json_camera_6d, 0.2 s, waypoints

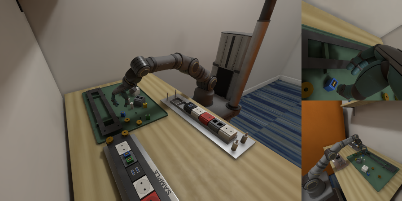R -140 20 659, 3 83 56, -97 -11 22, 31, tips 13 18 104, 18 61 105, 3 61 105. Base. Camera 453, -3 -83 -55
{"arm": {"position": [-0.140, 0.020, 0.659], "rotation": [-0.240, 0.545, -0.803, -0.970, -0.109, 0.217], "gripper": 0.031, "thumb": [0.013, 0.018, 0.104], "index": [0.018, 0.061, 0.105], "middle": [0.003, 0.061, 0.105]}, "base": [0.000, 0.000, 0.000]}

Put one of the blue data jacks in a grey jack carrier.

{"arm": {"position": [-0.138, 0.043, 0.675], "rotation": [-0.221, 0.548, -0.807, -0.975, -0.091, 0.205], "gripper": 0.031, "thumb": [0.013, 0.018, 0.104], "index": [0.018, 0.061, 0.105], "middle": [0.003, 0.061, 0.105]}, "base": [0.000, 0.000, 0.000]}
